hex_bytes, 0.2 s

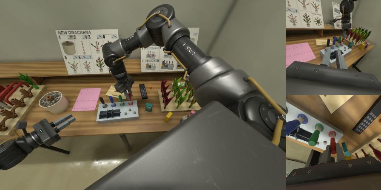R -88 523 402, 20 97 -16, 61 0 79, 18. L -353 462 218, 60 21 77, 79 0 -61, 19. Base. Head -32 52. Camera 657, 0 79 62, 100 0 0

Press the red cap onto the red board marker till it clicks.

81C7FC863800800800FF6800800800800800800D47800800800800800
